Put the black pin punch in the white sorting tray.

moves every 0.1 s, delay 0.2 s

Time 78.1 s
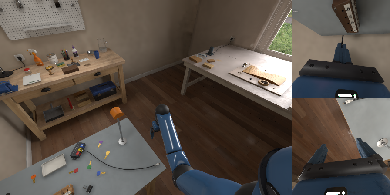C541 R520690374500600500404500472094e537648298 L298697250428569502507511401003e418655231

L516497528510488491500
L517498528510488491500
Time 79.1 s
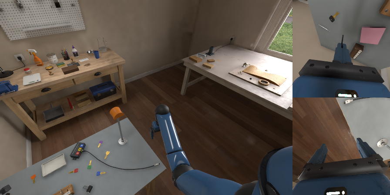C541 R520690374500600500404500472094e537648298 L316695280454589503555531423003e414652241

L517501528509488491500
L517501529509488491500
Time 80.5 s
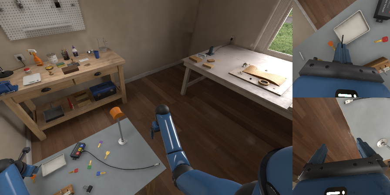C541 R520690374500600500404500472094e537648298 L342703326490594533599514491003e409647255

L513513524508491493500
L510510518506493495500
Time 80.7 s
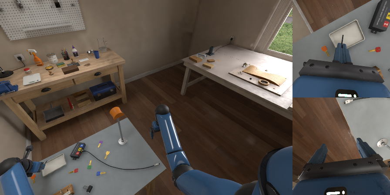C541 R520690374500600500404500472094e537648298 L346707333493592538600507501003e409646256

L506506510504496497500
hold
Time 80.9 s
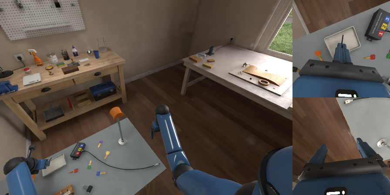C541 R520690374500600500404500472094e537648297 L349710338495590543600502508003e409645258

hold
hold
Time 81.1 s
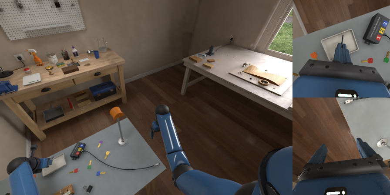C541 R520690374500600500404500472094e537648297 L350711340496589545600500510003e409645259

L500509499
L500518500
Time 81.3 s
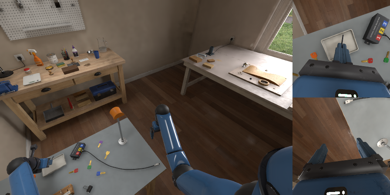C541 R520690374500600500404500472094e537648298 L349711340496589545600500510003e409645259

L499520500
L499518500
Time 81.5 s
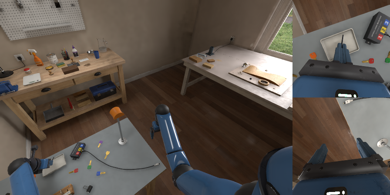C541 R520690374500600500404500472094e537648298 L350714339496589545600500510003e409645259

L500514499
L501509499500499500500
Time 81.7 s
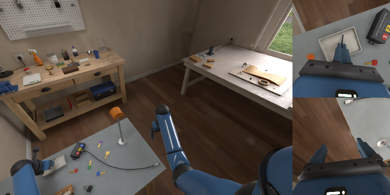C541 R520690374500600500404500472094e537648297 L349718339496589545600500510003e408644260

L500504500
hold
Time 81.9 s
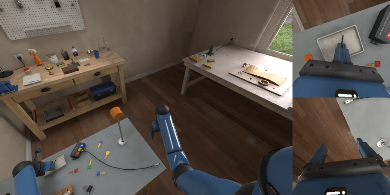C541 R520690374500600500404500472094e538648297 L349721339495589545599500510003e407643260

hold
L500500500500500500527
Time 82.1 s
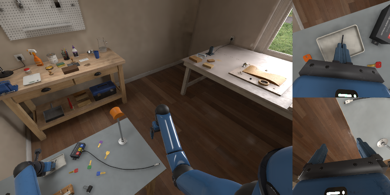C541 R520690374500600500404500472094e537648298 L349722339495589545599500510003e407643261

hold
hold
hold
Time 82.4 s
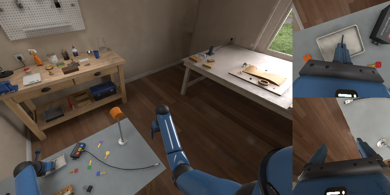C541 R520690374500600500404500472094e537648297 L349722339495589545599500510003e407643261

hold
hold
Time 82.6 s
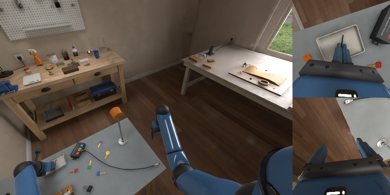C541 R520690374500600500404500472094e537648297 L349722339495589545599500510013e407643261

L500497500
L500486500
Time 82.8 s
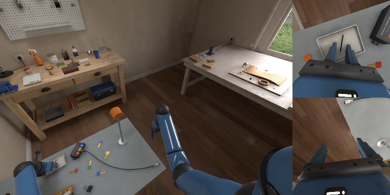C541 R520690374500600500404500472094e537648298 L349722339495589545599500510030e407643261

L501473499
L501460495
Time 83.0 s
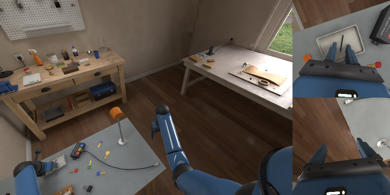C541 R520690374500600500404500472094e537648297 L349721340495589545599500510030e407644260

L501452492
L501455491
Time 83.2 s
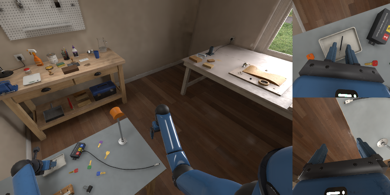C541 R520690374500600500404500472094e538648297 L349716339495589545599500511030e409644259

L501464492
L501481495
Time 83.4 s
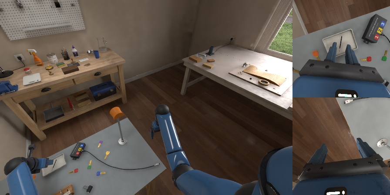C541 R520690374500600500404500472094e537648297 L350705338495589545599500511030e411646257

L500494499
hold
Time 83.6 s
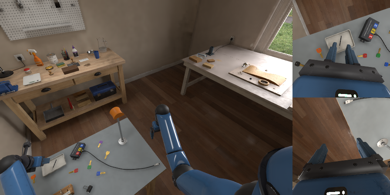C541 R520690374500600500404500472094e537648298 L350697336495589545599500511030e411647255

hold
hold
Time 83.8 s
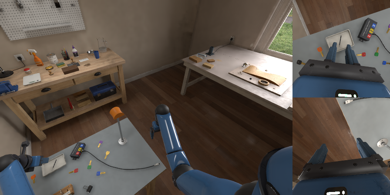C541 R520690374500600500404500472094e537648298 L350695336495589545599500511030e411647255

hold
hold
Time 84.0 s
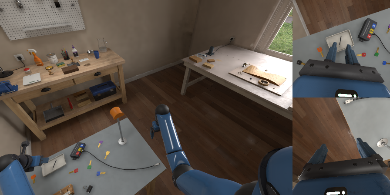C541 R520690374500600500404500472094e537648297 L350695336495589545599500511030e411647255

hold
hold
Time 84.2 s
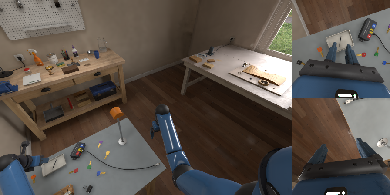C541 R520690374500600500404500472094e537648298 L350695336495589545599500511030e411647255

hold
hold
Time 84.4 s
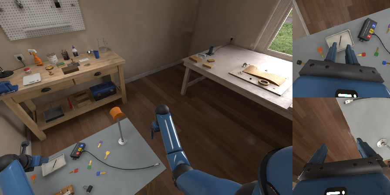C541 R520690374500600500404500472094e537648298 L350695336495589545599500511030e411647255

hold
hold
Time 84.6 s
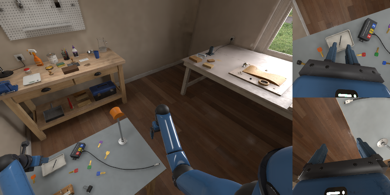C541 R520690374500600500404500472094e537648297 L350695336495589545599500511030e411647255

hold
hold
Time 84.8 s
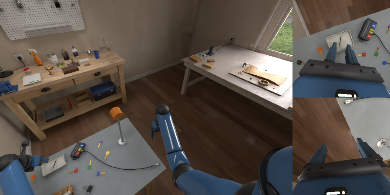C541 R520690374500600500404500472094e537648297 L350695336495589545599500511030e411647255

done
